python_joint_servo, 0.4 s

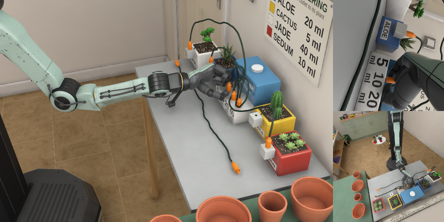R joints 1 25 81 43 -29 -110, 874 44 70, 91 -28 -31, 36 90 23, 10, tips 22 36 129, 23 77 131, 8 52 89, -14 48 80. Torso joints 532. Camera 792 -1160 907, -10 79 -61, 99 9 -5
arm.servo_j([0.016, 0.438, 1.408, 0.754, -0.510, -1.913])
arm.gripper.move(0.010)
arm.move_thumb(0.022, 0.036, 0.129)
arm.move_index(0.023, 0.077, 0.131)
arm.move_middle(0.008, 0.052, 0.089)
arm.move_ring(-0.014, 0.048, 0.080)
torso.move(0.532)

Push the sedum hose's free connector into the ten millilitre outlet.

arm.servo_j([0.019, 0.465, 1.422, 0.656, -0.618, -1.834])
arm.gripper.move(0.009)
arm.move_index(0.023, 0.076, 0.131)
arm.move_middle(0.008, 0.052, 0.090)
